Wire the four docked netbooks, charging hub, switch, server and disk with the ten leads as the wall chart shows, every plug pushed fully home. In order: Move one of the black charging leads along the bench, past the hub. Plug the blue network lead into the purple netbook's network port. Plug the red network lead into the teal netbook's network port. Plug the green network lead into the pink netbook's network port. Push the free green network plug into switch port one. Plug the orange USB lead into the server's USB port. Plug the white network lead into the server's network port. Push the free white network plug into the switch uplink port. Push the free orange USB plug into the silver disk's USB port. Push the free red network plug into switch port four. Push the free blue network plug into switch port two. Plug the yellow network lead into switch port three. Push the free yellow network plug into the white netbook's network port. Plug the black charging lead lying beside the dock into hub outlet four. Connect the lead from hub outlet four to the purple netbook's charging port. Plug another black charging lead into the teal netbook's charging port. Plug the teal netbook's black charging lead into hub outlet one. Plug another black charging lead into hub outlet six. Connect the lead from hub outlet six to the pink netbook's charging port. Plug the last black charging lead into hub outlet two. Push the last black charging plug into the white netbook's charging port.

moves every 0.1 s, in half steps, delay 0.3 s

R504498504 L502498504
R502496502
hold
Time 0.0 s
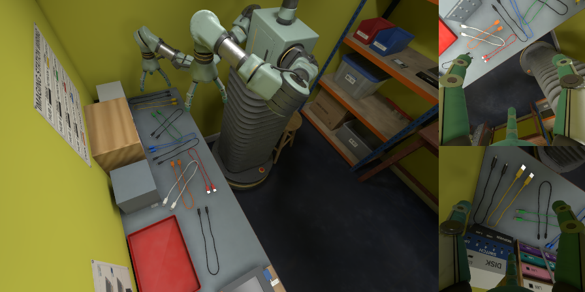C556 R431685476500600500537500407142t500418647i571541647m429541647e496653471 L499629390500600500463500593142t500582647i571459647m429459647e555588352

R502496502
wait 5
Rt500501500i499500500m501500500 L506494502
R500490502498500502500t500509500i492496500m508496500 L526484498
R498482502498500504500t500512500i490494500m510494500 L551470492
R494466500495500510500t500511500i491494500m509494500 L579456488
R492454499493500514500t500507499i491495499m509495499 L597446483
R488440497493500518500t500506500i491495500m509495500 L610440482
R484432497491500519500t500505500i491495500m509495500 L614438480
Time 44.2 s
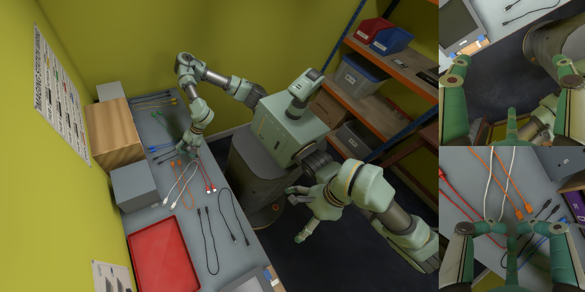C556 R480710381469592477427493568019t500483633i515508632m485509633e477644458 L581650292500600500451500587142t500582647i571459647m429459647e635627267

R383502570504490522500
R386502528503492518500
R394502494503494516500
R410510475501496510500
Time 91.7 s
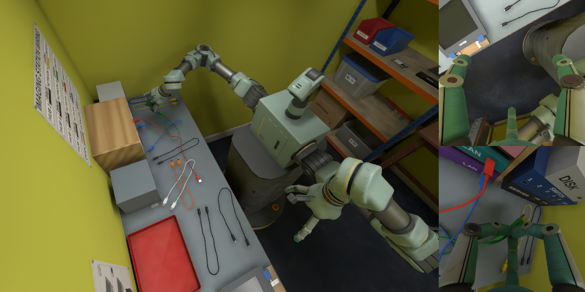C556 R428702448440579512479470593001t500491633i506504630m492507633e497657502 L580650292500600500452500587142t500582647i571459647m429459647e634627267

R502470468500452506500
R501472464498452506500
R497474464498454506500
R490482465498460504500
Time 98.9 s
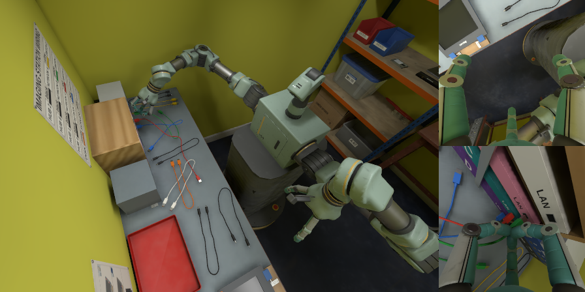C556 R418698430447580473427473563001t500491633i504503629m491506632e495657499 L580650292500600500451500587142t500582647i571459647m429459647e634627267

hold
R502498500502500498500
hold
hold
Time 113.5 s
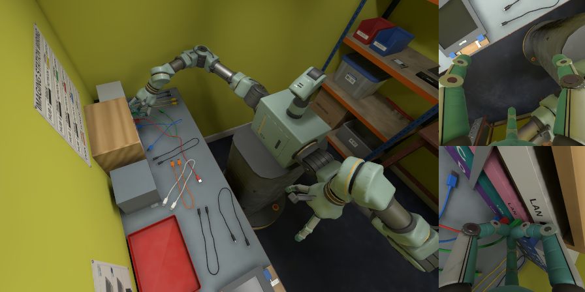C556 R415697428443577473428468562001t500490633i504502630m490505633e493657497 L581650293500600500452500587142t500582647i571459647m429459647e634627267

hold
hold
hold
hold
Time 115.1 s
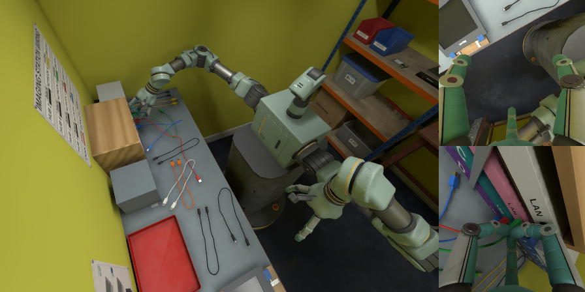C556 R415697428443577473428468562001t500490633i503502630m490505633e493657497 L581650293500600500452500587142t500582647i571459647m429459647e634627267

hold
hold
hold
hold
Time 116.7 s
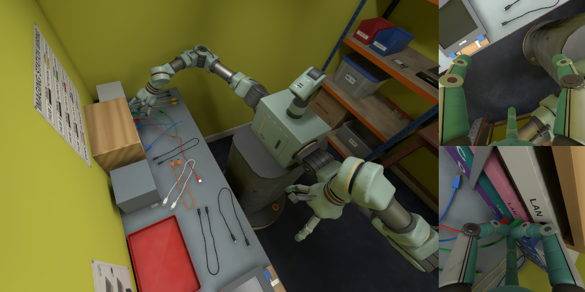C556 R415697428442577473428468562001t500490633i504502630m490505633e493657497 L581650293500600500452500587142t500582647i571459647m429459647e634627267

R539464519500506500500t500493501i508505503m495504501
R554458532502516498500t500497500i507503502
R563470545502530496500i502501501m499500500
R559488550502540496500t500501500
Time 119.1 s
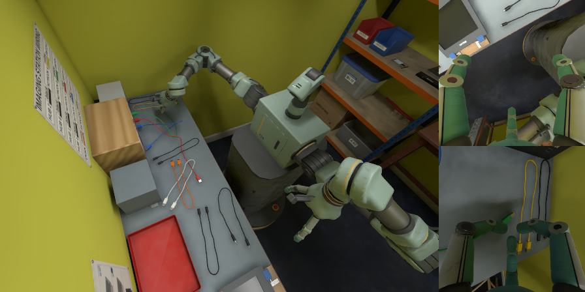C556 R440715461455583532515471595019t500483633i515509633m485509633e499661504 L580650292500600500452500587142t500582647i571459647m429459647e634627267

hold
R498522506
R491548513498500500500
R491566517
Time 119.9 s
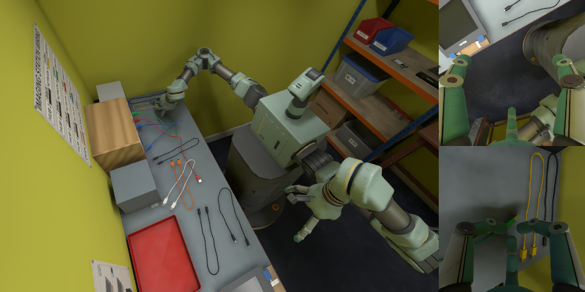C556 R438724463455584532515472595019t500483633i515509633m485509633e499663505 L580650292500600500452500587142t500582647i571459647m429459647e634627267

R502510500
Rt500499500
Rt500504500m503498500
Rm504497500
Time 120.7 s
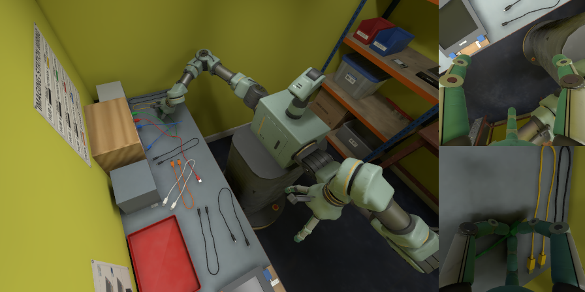C556 R438730463455584531515473595015t500487632i516510633m488508633e498666504 L580650292500600500452500587142t500582647i571459647m429459647e634627267

Rt500501498i496497497m502497497
Rt500502498i494496497m504496496
hold
R502500502i496498499
R502498502t500503498
R502496502
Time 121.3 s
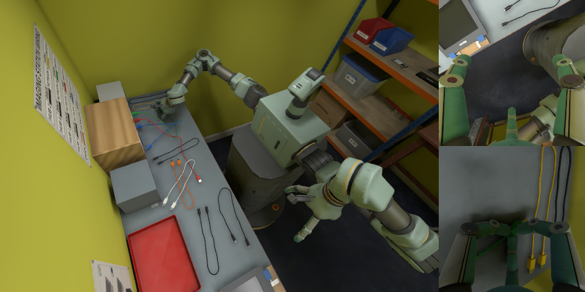C556 R438730463455584531515473595011t500489632i514509631m490507632e498666504 L580650292500600500452500587142t500582647i571459647m429459647e634627267

R500494502i498499500
R500490502
R500486502t500502499i500500501m503497498
R502480502m502498499
R504474500i500499499m501498499
R504466500i499499499
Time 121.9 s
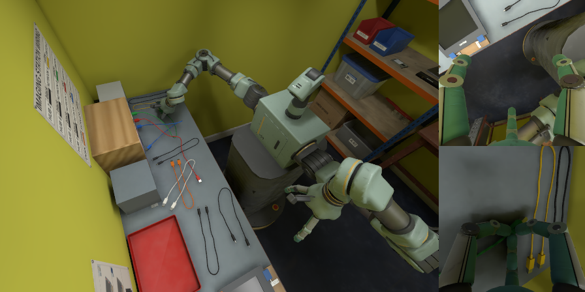C556 R438730463455584531515473595009t500489632i513508631m491506632e498666505 L580650292500600500452500587142t500582647i571459647m429459647e634627267

R502462500
R502460500
R502462500
R502472500
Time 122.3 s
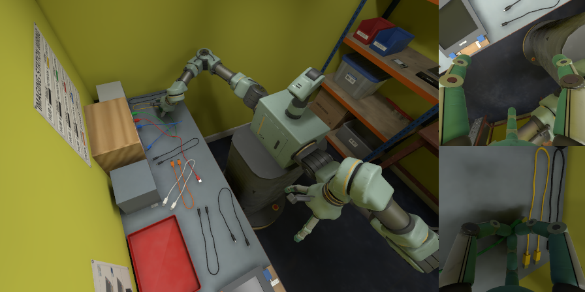C556 R438726463455584531515473595008t500490632i513507631m491506632e499665505 L580650292500600500452500587142t500582647i571459647m429459647e634627267

hold
hold
hold
hold
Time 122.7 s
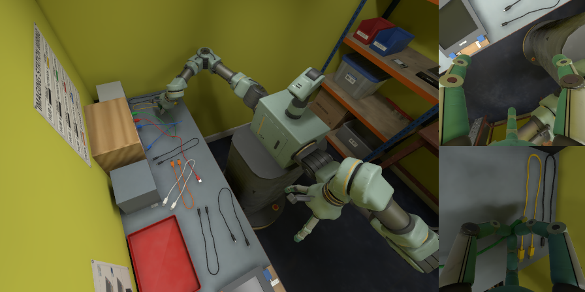C556 R438721463455584531515473595008t500490632i512507631m491506632e499664505 L580650292500600500452500587142t500582647i571459647m429459647e634627267

R502478500492496503500t500503498i498499499m503497498
R502458500484490505500i497499499m504497497
R502444500473484508500t500504498i497498499m504496497
R500440496465480510500i497498498m506496496
R499444492461478511500t500505497i496498498m507495495
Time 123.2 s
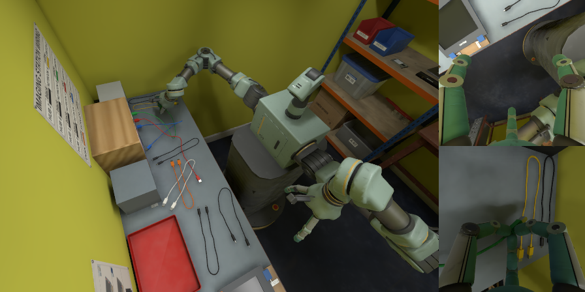C556 R438720463455584530515473595008t500490632i512507631m491506632e500664506 L580650292500600500452500587142t500582647i571459647m429459647e634627267

R497448488459478511500t500507496i495497497m509494494
R497452484459478511500
R497456482457476511500
R495458482457476509500t500507496
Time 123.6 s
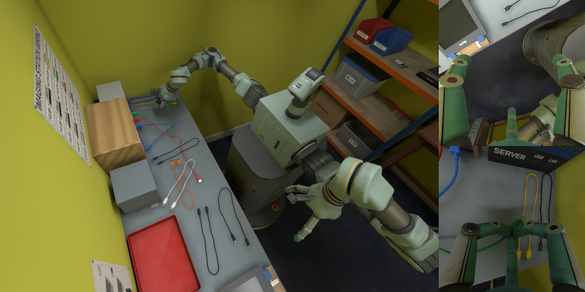C556 R437710462448585508504494600005t500490632i509505629m491506632e508666513 L580650292500600500452500587142t500582647i571459647m429459647e634627267

R495462482457476509500
R495462480457476509500
R495466480457478507500i497498499m509493493
R494466477457478507500
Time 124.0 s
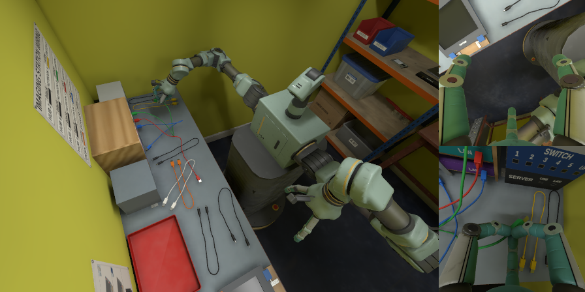C556 R436704458445581481491517598002t500491632i507504628m492507633e516670519 L580650292500600500452500587142t500582647i571459647m429459647e634627267

R494468477458476505500
R494468477458476505500e514518505
R494468477456476505500e504518500
R494468475456478505500
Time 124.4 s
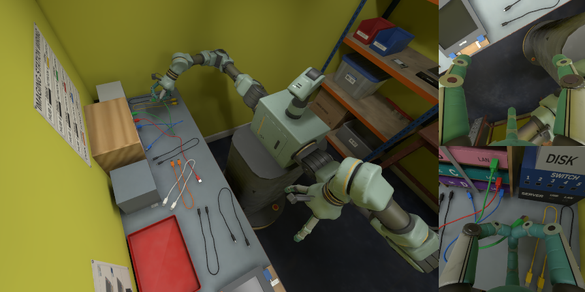C556 R435698454446571456478539589002t500492633i507504628m492507633e521673521 L580650292500600500452500587142t500582647i571459647m429459647e634627267

R492470475456478503500
R492470475458478503500
R492468475458476503500
R492468473456476501500
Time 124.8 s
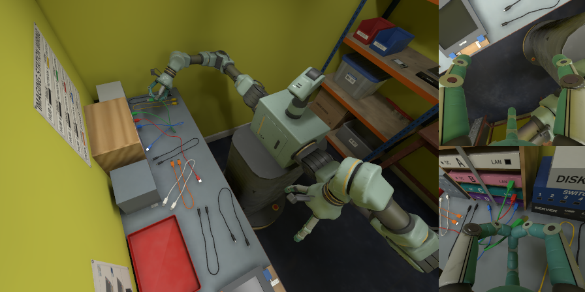C556 R434693449452556433466558574002t500492633i507504628m492507633e522676522 L580650292500600500452500587142t500582647i571459647m429459647e634627267

R490468471456476501500
R488468469456478499500
R486468467456478499500
R482470465458478499500
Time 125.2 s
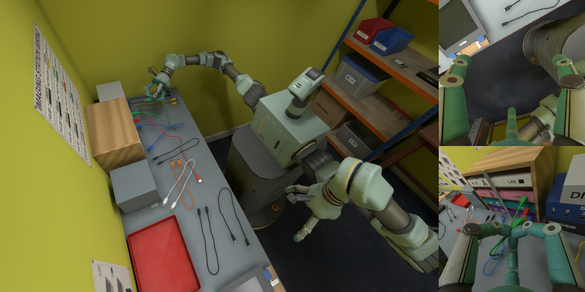C556 R432688444462538416457573553002t500492633i507504628m492507633e520675521 L580650292500600500452500587142t500582647i571459647m429459647e634627267

R479472464460480499500e441466460 Le500500500
R474478466464484499500e437476457
R474486468470486500500e443488456
R472498470478490498500e447498458
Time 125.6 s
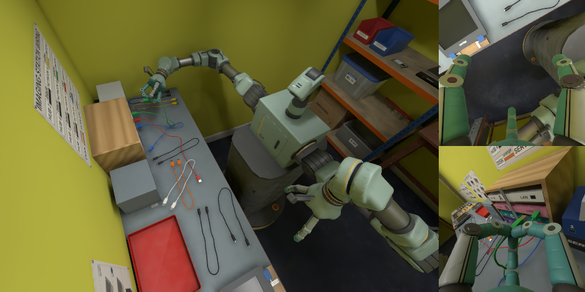C556 R430684439474517405452583528002t500492633i507504628m492507633e514671517 L580650292500600500452500587142t500582647i571459647m429459647e634627267

R470506472
R472514478494498500500
R475516482
R485512489
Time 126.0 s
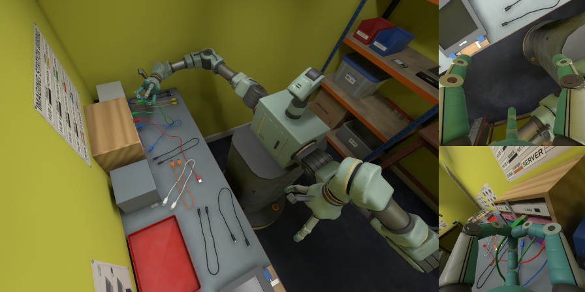C556 R425682433481502402452587511002t500492633i507504628m492507633e504668510 L580650292500600500452500587142t500582647i571459647m429459647e635627267

R492504493
hold
hold
hold
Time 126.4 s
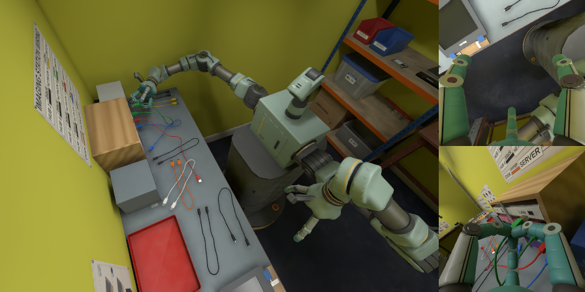C556 R421684431482500402451587509002t500492633i507504628m492507633e499668505 L580650292500600500452500587142t500582647i571459647m429459647e635627267

R500496500500504502500
R496496500502506504500
R494498500504508504500
R494498498
R496496498502504502500
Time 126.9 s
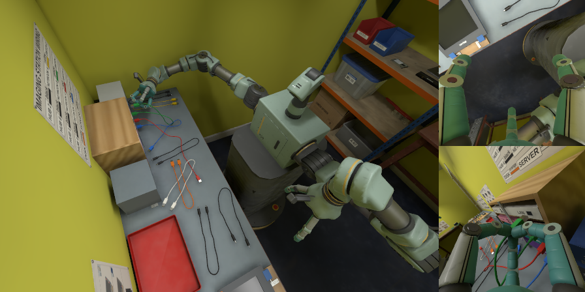C556 R421685431481500402451587510002t500492633i507504628m492507633e499668505 L580650292500600500452500587142t500582647i571459647m429459647e635627267

hold
hold
hold
hold
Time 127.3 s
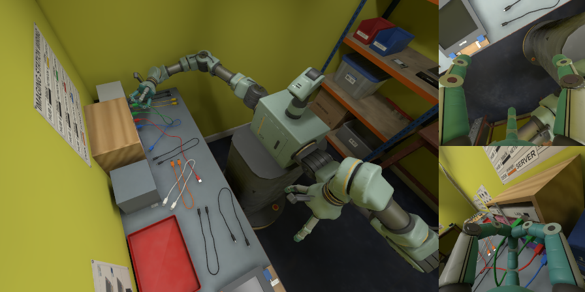C556 R419685430478501402450586512002t500492633i507504628m492507633e499668505 L580650292500600500452500587142t500582647i571459647m429459647e635627267

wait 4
R502496498500502500500
R500494498
R500494496
R498494496
R496496496
R494496496
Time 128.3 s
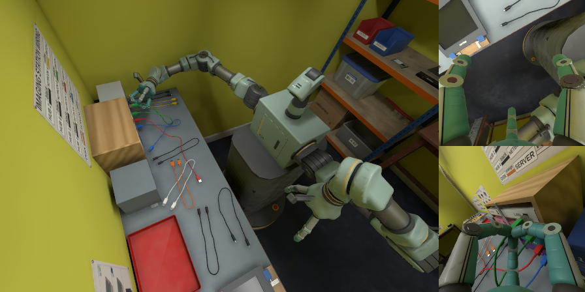C556 R419684430477501403450586513002t500492633i507504628m492507633e499668506 L580650292500600500452500587142t500582647i571459647m429459647e635627267

R494496496
R494494496
R492496495t500508495i496497498m511492492
R492496495t500509494i495497497m512491490
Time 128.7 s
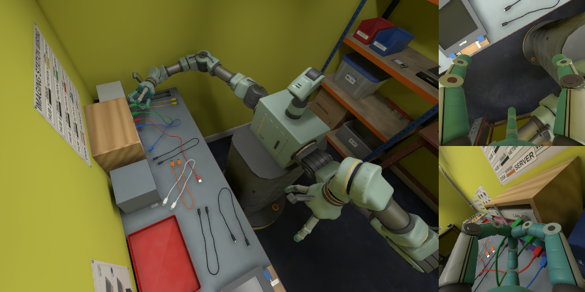C556 R418684430477501403450586513002t500492633i507504628m492507633e498668505 L580650292500600500452500587142t500582647i571459647m429459647e635627267

Rt500510493i494496496m513491489
R500498498
Rm514491489
hold
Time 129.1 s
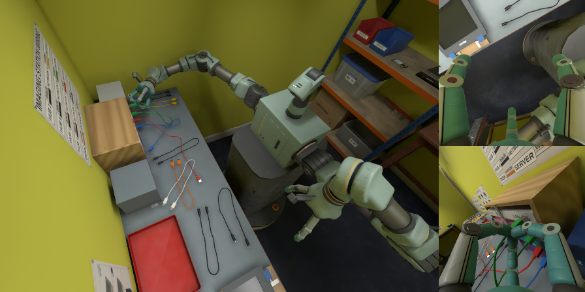C556 R418684430477501403450586513002t500491633i506504628m492506633e498668504 L580650292500600500452500588142t500582647i571459647m429459647e634627267

hold
hold
hold
R504494498
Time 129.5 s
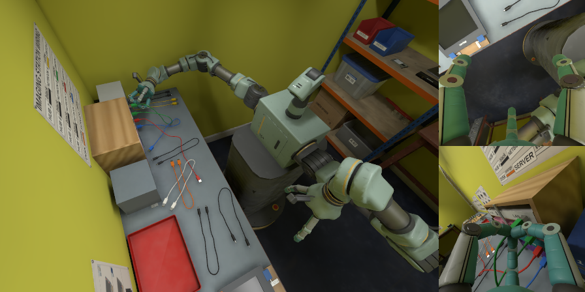C556 R418684430477501403450586513001t500491633i506504628m492506633e498668504 L580650292500600500452500587142t500582647i571459647m429459647e634627267

R506494500
R508496501
R506496500502500502500
Rt500508495i497498498m510492492
hold
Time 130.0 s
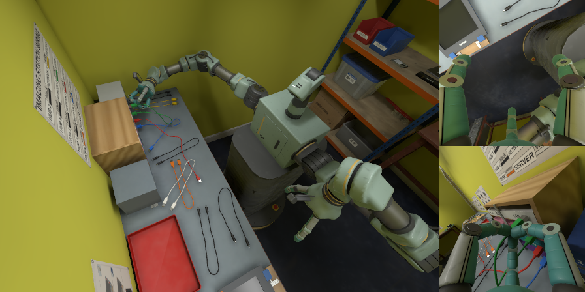C556 R418684430477501403450586513001t500492633i506504629m492507633e498668505 L580650292500600500452500587142t500582647i571459647m429459647e634627267

hold
hold
R502496500500498500500
hold
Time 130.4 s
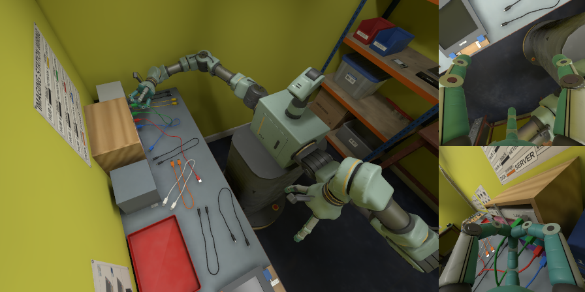C556 R419684430477502403450585514001t500492633i506504629m493507634e499668505 L580650292500600500452500587142t500582647i571459647m429459647e635627267

R502498500
R502500496
R500500494
R501500492
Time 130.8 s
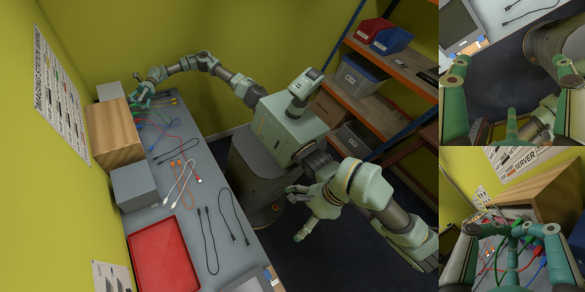C556 R419684430477502403450585513001t500492633i506504629m493507634e499668505 L580650292500600500452500587142t500582647i571459647m429459647e635627267

hold
R498498496t500508494i496497497m511491491
R496496498t500509494i494497497m512491490
Rt500510493i493496496m513490489
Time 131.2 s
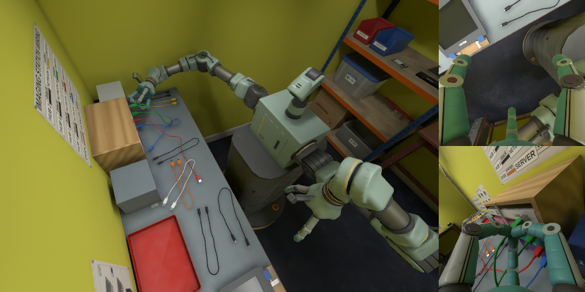C556 R419685429478502403450585513001t500492633i506504629m493507634e498668505 L580650292500600500452500587142t500582647i571459647m429459647e635627267

R492496497t500511492i493496495m514490488
R490496493
R488496493
R502498500
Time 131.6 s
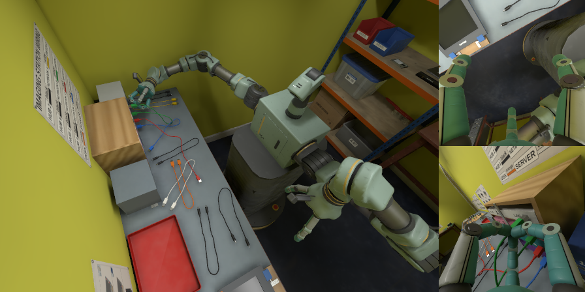C556 R419685429478502403449585513001t500492633i506504629m493507634e498668504 L580650292500600500452500587142t500582647i571459647m429459647e634627267

hold
hold
hold
hold
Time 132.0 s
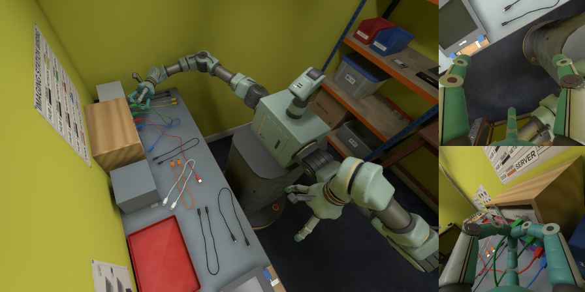C556 R418684429478502402450585513001t500492633i506504629m492506634e498668504 L581650292500600500452500587142t500582647i571459647m429459647e634627267

hold
hold
hold
hold
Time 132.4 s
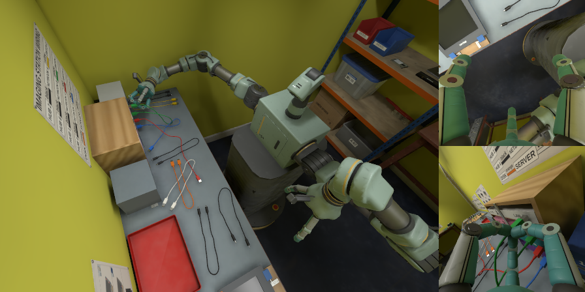C556 R418684429478502403450585513001t500492633i506504629m492507634e498668504 L580650292500600500452500587142t500582647i571459647m429459647e634627267

R504496500
R508496503
R508496503500496498500
R508496503500494496500t500508494i496497497m510491491
R506498502500492494500
R504498500500492494500
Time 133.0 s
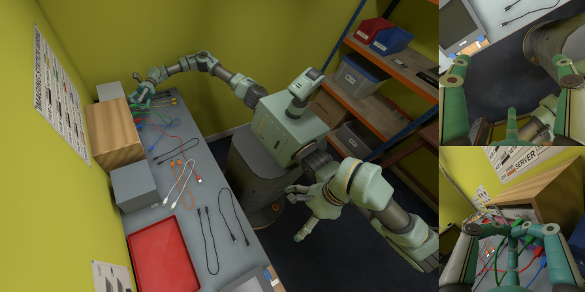C556 R419684429478502403450585513001t500492633i506504629m493507634e498668505 L580650292500600500452500587142t500582647i571459647m429459647e634627267

hold
R502496500500496498500
hold
hold
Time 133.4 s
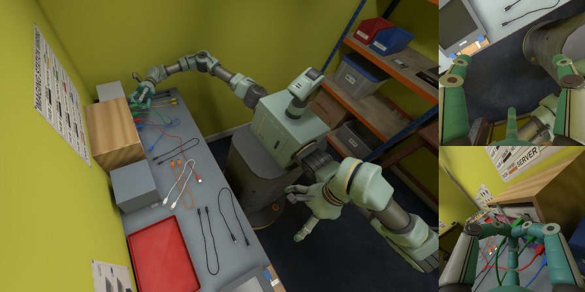C556 R419684430481502402451586512001t500492633i506504629m493507634e498668504 L580650292500600500452500587142t500582647i571459647m429459647e635627267

hold
hold
hold
hold
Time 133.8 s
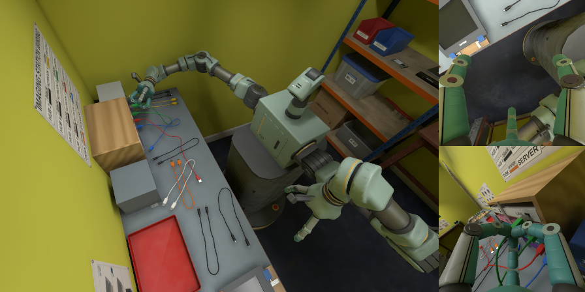C556 R419685430483503401452587511001t500492633i506504629m493507634e497668503 L580650292500600500452500587142t500582647i571459647m429459647e635627267

hold
R502498498
R500498498
R498498496
R498498496
R498498496
R498498496
R498496496
R496496496
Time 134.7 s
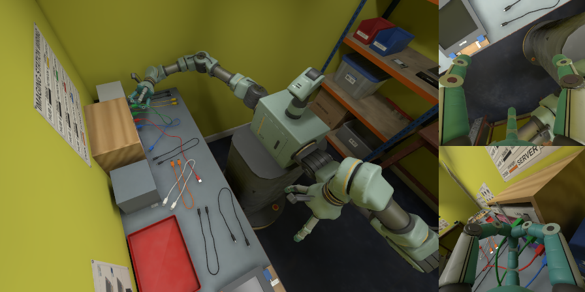C556 R419685429483503401452587511001t500492633i506504629m493507634e496668503 L580650292500600500452500587142t500582647i571459647m429459647e635627267

R494496496
R492496493t500509494i495497497m511491491
R490496493t500510493i494496496m512490489
Ri493496495m513490488
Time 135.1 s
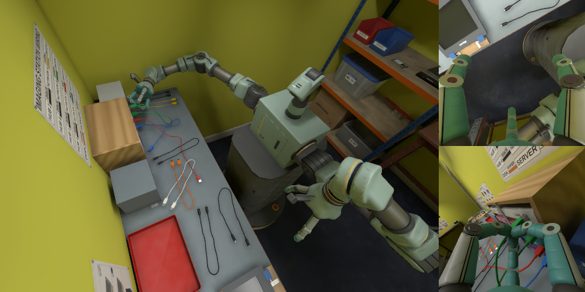C556 R418685429483503401452587511001t500492633i506504629m493507634e496668502 L580650292500600500452500587142t500582647i571459647m429459647e635627267

Rt500511492i493495494m514489487
hold
hold
hold
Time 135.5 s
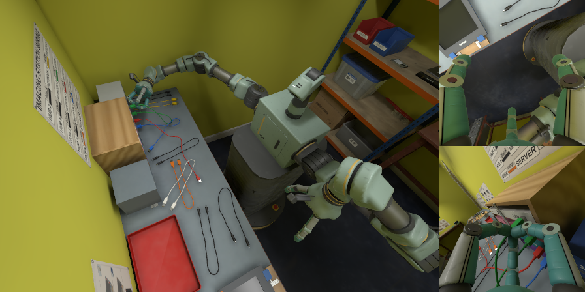C556 R417685429483503401452587510001t500492633i506504629m493507634e495668500 L580650292500600500452500587142t500582647i571459647m429459647e634627267

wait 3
R498496496514500507500t500509494i495497497m511491490
R498496496527500514500t500507495i497498498m509492492
R500494496539500519500t500506496i499499499m508493493
R500494494543500521500i500499500m507494494
R500494494545500521500t500505497i500500501m506494495
